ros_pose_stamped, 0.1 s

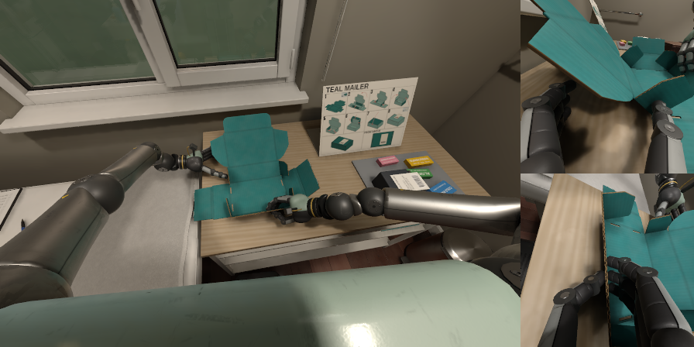R 391 -82 49, 30 71 -64, 87 8 49, 0, tips 0 -9 144, 23 7 147, 0 6 146, -23 6 146. L 637 113 40, 9 -97 -21, -100 -10 1, 124, tips 0 78 144, 23 -53 148, 0 -64 148, -23 -64 147. Base. Head -5 55. Camera 126 -7 669, 57 -5 -82, -9 -100 0
right_pose: {position: {x: 0.3911, y: -0.0817, z: 0.0486}, orientation: {x: -0.541, y: -0.727, z: -0.410, w: 0.102}}
right_gripper: {position: 0.0000}
right_thumb: {thumb_x: 0.0000, thumb_y: -0.0093, thumb_z: 0.1444}
right_index: {index_x: 0.0230, index_y: 0.0070, index_z: 0.1470}
right_middle: {middle_x: 0.0000, middle_y: 0.0064, middle_z: 0.1464}
right_ring: {ring_x: -0.0230, ring_y: 0.0057, ring_z: 0.1461}
left_pose: {position: {x: 0.6370, y: 0.1127, z: 0.0405}, orientation: {x: 0.576, y: -0.520, z: 0.465, w: 0.425}}
left_gripper: {position: 0.1245}
left_thumb: {thumb_x: 0.0000, thumb_y: 0.0779, thumb_z: 0.1442}
left_index: {index_x: 0.0230, index_y: -0.0534, index_z: 0.1481}
left_middle: {middle_x: 0.0000, middle_y: -0.0643, middle_z: 0.1484}
left_ring: {ring_x: -0.0230, ring_y: -0.0643, ring_z: 0.1472}
base: {forward: 0.0000, left: 0.0000, turn_left: 0.000}
head: {pan: -0.087, tilt: 0.961}

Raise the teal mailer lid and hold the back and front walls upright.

right_pose: {position: {x: 0.3909, y: -0.0816, z: 0.0487}, orientation: {x: -0.541, y: -0.727, z: -0.410, w: 0.102}}
right_gripper: {position: 0.0005}
right_thumb: {thumb_x: 0.0000, thumb_y: 0.0035, thumb_z: 0.1388}
right_index: {index_x: 0.0230, index_y: -0.0011, index_z: 0.1432}
right_middle: {middle_x: 0.0000, middle_y: -0.0022, middle_z: 0.1426}
right_ring: {ring_x: -0.0230, ring_y: -0.0019, ring_z: 0.1429}
left_pose: {position: {x: 0.6373, y: 0.1124, z: 0.0399}, orientation: {x: 0.577, y: -0.520, z: 0.465, w: 0.425}}
left_gripper: {position: 0.1208}
left_thumb: {thumb_x: 0.0000, thumb_y: 0.0740, thumb_z: 0.1461}
left_index: {index_x: 0.0230, index_y: -0.0533, index_z: 0.1482}
left_middle: {middle_x: 0.0000, middle_y: -0.0642, middle_z: 0.1485}
left_ring: {ring_x: -0.0230, ring_y: -0.0640, ring_z: 0.1473}
head: {pan: -0.085, tilt: 0.961}
